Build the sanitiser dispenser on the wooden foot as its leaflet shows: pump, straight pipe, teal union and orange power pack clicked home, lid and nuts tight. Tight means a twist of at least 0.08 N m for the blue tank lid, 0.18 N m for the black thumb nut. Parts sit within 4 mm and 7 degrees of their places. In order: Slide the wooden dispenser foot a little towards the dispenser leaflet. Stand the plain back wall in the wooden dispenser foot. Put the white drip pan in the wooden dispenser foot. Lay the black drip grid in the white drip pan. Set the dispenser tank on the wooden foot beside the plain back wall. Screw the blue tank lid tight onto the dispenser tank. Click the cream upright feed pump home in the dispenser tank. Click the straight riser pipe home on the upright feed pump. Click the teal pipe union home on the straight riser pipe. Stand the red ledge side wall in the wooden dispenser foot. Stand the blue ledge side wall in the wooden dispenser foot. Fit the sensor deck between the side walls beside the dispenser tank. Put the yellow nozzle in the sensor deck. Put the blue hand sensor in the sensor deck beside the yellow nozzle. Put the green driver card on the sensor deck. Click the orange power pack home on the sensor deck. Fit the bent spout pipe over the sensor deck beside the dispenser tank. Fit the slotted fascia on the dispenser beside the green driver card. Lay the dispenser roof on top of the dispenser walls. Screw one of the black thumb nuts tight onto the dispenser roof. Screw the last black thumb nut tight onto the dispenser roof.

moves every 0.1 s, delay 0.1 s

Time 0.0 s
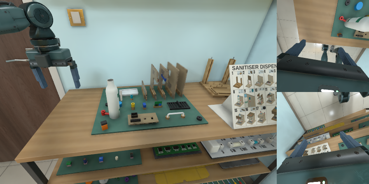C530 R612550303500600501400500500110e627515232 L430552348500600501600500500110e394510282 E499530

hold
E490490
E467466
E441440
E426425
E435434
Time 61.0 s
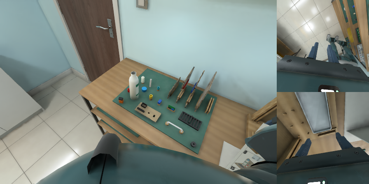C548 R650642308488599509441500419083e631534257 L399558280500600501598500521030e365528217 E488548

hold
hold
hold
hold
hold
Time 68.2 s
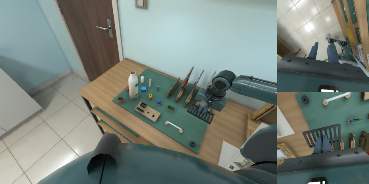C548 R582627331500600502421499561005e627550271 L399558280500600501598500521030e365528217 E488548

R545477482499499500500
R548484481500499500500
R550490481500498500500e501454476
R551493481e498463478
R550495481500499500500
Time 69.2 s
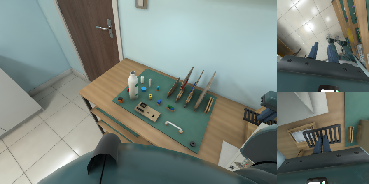C548 R635614310500600501418499557005e627514250 L399558280500600501598500521030e365528217 E488548

R548512482
R545521482500498499500
R537532485
R530541489
R520547493500499500500
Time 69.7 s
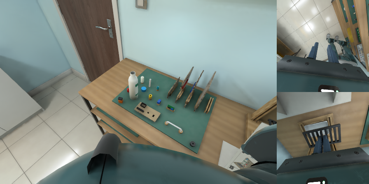C548 R659628301500600501417500556005e630523253 L399558280500600501598500521030e365528217 E488548

R512547495
R506536497
R502521499
R500510500
R500506500
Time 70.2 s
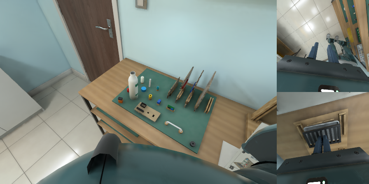C548 R663644299500600501416500555005e630535259 L399558280500600501598500521030e365528217 E488548

R500503500
hold
hold
R500500500
hold
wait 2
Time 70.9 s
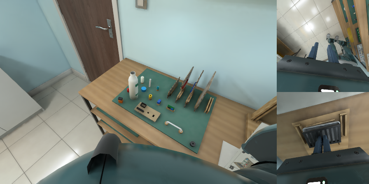C548 R663645299500600501416500555005e630535260 L399558280500600501598500521030e365528217 E488548

R500501500
R500503499500501500500
R500505499
R500505499
R500504499
R500504500
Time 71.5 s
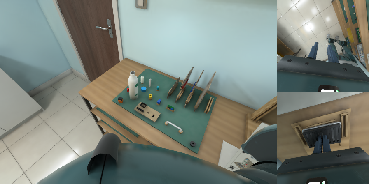C548 R663648299500600501417500556005e630537260 L399558280500600501598500521030e365528217 E488548

R500505500
R500505500
R500505500
R500505500
R500505500
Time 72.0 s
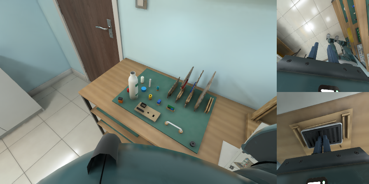C548 R663650299500600501417500556005e630539262 L399558280500600501598500521030e365528217 E488548

R500505500
R500500500
hold
hold
hold
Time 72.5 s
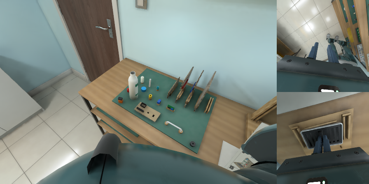C548 R663651299500600501417500556005e630539262 L399558280500600501598500521030e365528217 E488548

hold
hold
R500500500500500500510
hold
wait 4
R500498500
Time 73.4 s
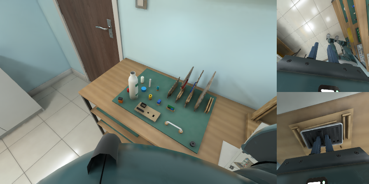C548 R663650299500600501417500556015e630539262 L399558280500600501598500521030e365528217 E488548

R500487500
R500473500
R500459500
R499450500
R497446502500499500500
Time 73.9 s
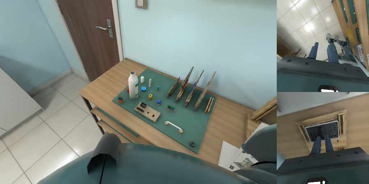C548 R663631299501600501417500555015e630527255 L399558280500600501598500521030e365528217 E488548

R491447504499496501528
R480455509499491500500
R470464514499486500500
R462478517499483500500
R460490518499482500500
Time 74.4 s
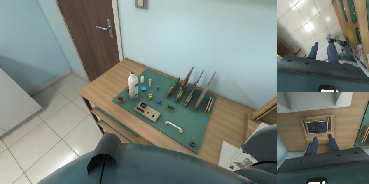C548 R651612304501600500408501539043e628514248 L399558280500600501598500521030e365528218 E488548

R459496519499481499500
R459497518499481499500
R459497519499481500500
R459497519499481500500
R459498519499480500500
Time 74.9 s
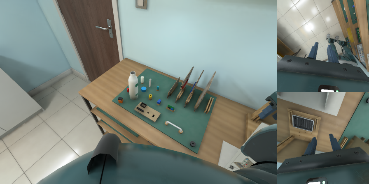C548 R626610316504600499400504500043e628516252 L399558280500600501598500521030e365528217 E488548

R459498519499481499500
R459498519500481499500
R460497519499481500500
R459497519499481500500
R459498519499481499500
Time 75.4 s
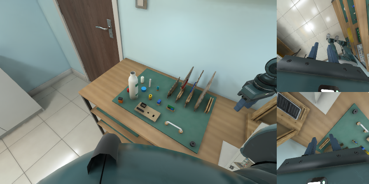C548 R606609325506600499405505468043e629528260 L399558280500600501598500521030e365528218 E488548

R460498518499481499500
R459497519499481499500
R460497519500481499500
R459497519500481499500
R459497519499481499500
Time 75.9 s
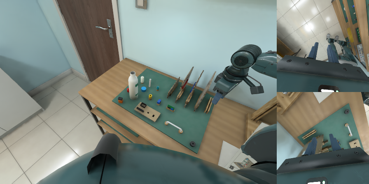C548 R582607336508600500425506434043e625553275 L399558280500600501598500521030e365528217 E488548

R459497519499481499500
R459497519499481499500
R459497519499481499500e471517534
R459497519499481499500e472506533
R459497519499481500500e473498532
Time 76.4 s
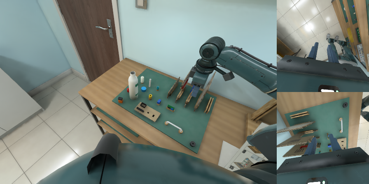C548 R560605346510599501453506412043e609565294 L399558280500600501598500521030e365529217 E488548

R459498519500481500500e473495530
R459497519500481499500e471491530
R460497519499481499500e468493528
R460497519499481499500e465497525
R459497519500481499500e464499522
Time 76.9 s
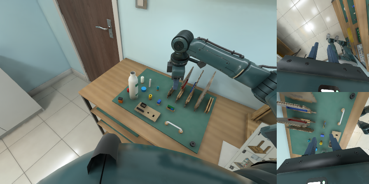C548 R540604356511599503484504401043e592562309 L399558280500600501598500521030e365528217 E488548

R459497519500482500500e463497520
R459497518499482500500
R459497519499481499500
R459497519500481499500
R459497519500481499500
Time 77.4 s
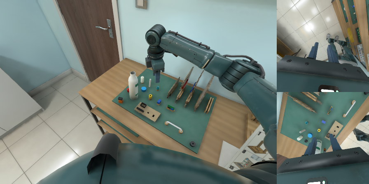C548 R516602367512599505523502403043e571560319 L399558280500600501598500521030e365528217 E488548

R459497519500481499500
R459497519500481500500
R460497519499481500500
R463497518499483499500
R472498513500487499500
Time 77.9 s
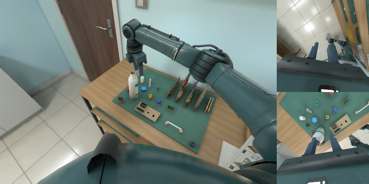C548 R495601377511599507554500416043e545553322 L399558280500600501598500521030e365528217 E488548

R484500507501492500500
R494502504
R498504502
R499503501500500500500
R500502500
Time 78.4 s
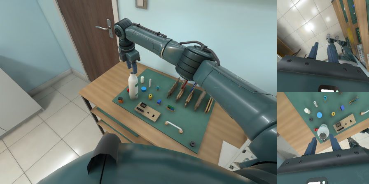C548 R492602379511599508558500418043e539552321 L399558280500600501598500521030e365528217 E488548

hold
hold
hold
R500509500500500500496
R500518500500499501500
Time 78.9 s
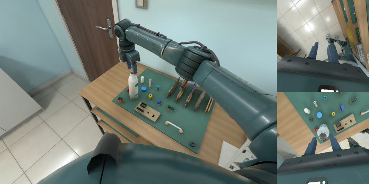C548 R492604379511599508558500418039e539552321 L399558280500600501598500521030e365528218 E488548

R500522500
R500519500
R500512500
hold
hold
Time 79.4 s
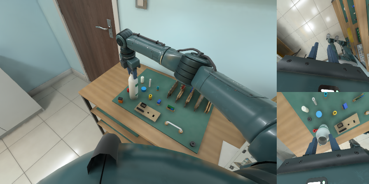C548 R492611379510599508559501419039e539556320 L399558280500600501598500521030e365528217 E488548

R500500500500500500482
hold
hold
hold
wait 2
R500487500
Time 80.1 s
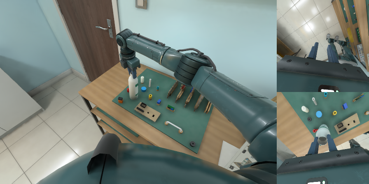C548 R492610379510599508559501419028e539556320 L399558280500600501598500521030e365528217 E488548

R502474498500502500504
R510464493500506500500
R518462486500511500500e530488506
R526473481500515500500
R531487478499517500500
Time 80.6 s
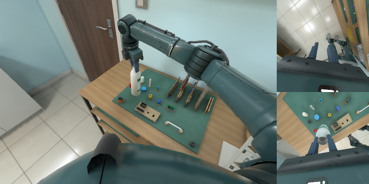C548 R500594372511599507543502410028e550551323 L399558280500600501598500521030e365528218 E488548

R532497476499518500500e540503499
R532499476499519500500e541495498
R532501476499519500500e541491496
R532501476499519500500e539491494
R532501476499520500500e537492492
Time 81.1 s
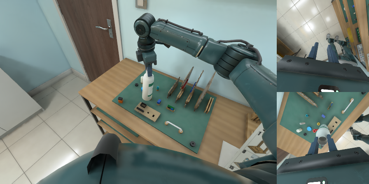C548 R517594359513599503510501401028e572550321 L399558280500600501598500521030e365529217 E488548

R532501476499520500500e536491490
R532501475499519500500e535493488
R532501476500519500500
R532501476500519500500
R531501476499518500500
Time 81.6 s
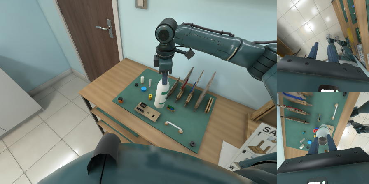C548 R533594348512599499478501402028e592548313 L399559280500600501598500521030e365529217 E488548

R532500477499518500500
R533500478499519499500
R533500480500519499500
R535500481500519500500
R537501483499518500500
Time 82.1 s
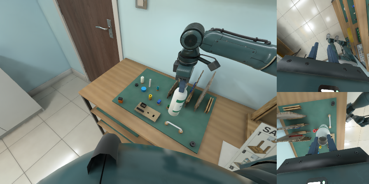C548 R551594336511599494445501416028e609548301 L399559280500600501598500521030e365529217 E488548

R538501485499518500500
R539501486500518500500
R541500487500518500500
R543500489500519500500
R544501490500519500500
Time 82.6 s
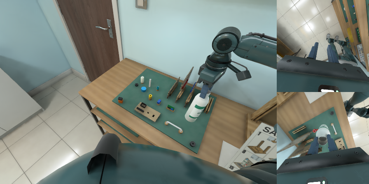C548 R575595328507599490418500443028e622544282 L399559280500600501598500521030e365529217 E488548

R545501492500518499500
R546501494500518499500
R548501496500519500500
R550501496500519500500
R551501497500518500500
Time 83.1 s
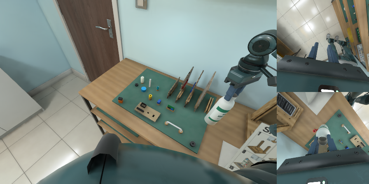C548 R601596325503599488403500475028e629538265 L399559280500600501598500521030e365529217 E488548

R550501497500518500500
R549501497500518499500
R550501497500519499500
R550501497500519500500
R551501497500519500500e502502493
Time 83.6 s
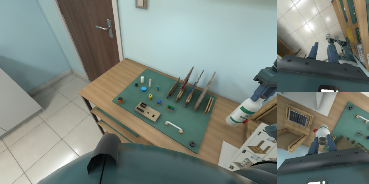C548 R625596323499599488400500506028e631535256 L399559280500600501598500521030e365529217 E488548

R550501497500518499500e500503497
R550501498500518499500
R551501497500518499500
R549501498500518499500
R549503498500518499500
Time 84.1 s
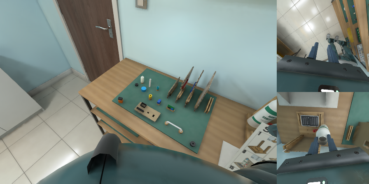C548 R653596322495599488408500540028e631536258 L399558280500600501598500521030e365528218 E488548

R545505498500517500500
R530508499500511499500
R514511500500505499500
R504509501
R501506501
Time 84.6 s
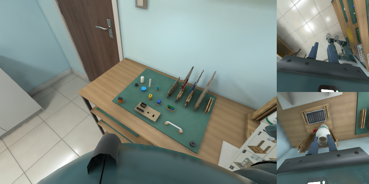C548 R667601321493599489417500555028e629539264 L399558280500600501598500521030e365528217 E488548

R499504501
R499502500
hold
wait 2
R500501500
R499503500
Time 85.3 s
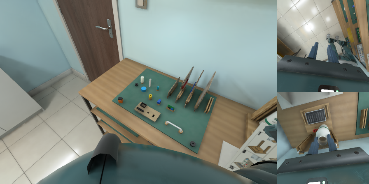C548 R667602321493599489416500555028e629539265 L399558280500600501598500521030e365528217 E488548

R499505500501501500500
R500506500
R500505499
R500505500
R500505500
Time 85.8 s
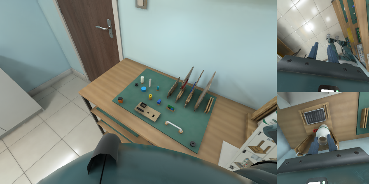C548 R666605321493599490417500556028e629539264 L399558280500600501598500521030e365528217 E488548

R500506500
R500506500
R500505500
R500505500
R500506500
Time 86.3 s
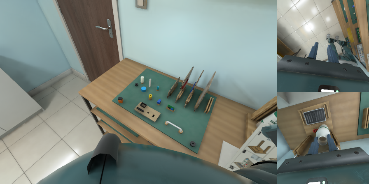C548 R667608321493599490417500556028e629539265 L399558280500600501598500521030e365528218 E488548

R500500500
hold
hold
hold
hold
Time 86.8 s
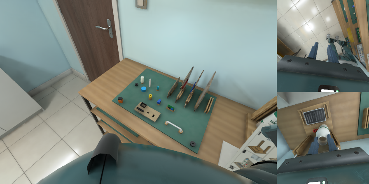C548 R666608321493599490417500556028e629539265 L399558280500600501598500521030e365528218 E488548

hold
R500500500500500500510
hold
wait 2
R500499500
R500488500
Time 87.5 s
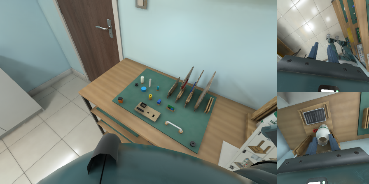C548 R666608321493599490417500556038e629539265 L399558280500600501598500521030e365528217 E488548

R499475500
R497467498
R494466493
R483481482
R471499470
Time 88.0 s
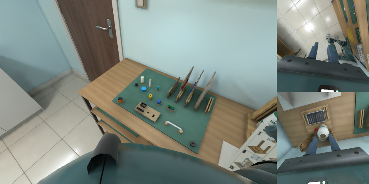C548 R664594319493599491417500556038e631535256 L399558280500600501598500521030e365528217 E488548

R469504468
R475500475
R485499486
hold
R500501499499500501500
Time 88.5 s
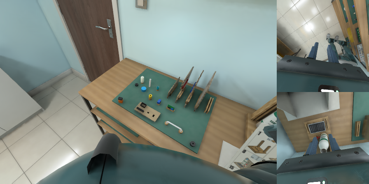C548 R652594307494599491417500556038e631529242 L399558280500600501598500521030e365528218 E488548

hold
R500500500
B500500508
B501501523
B502502541
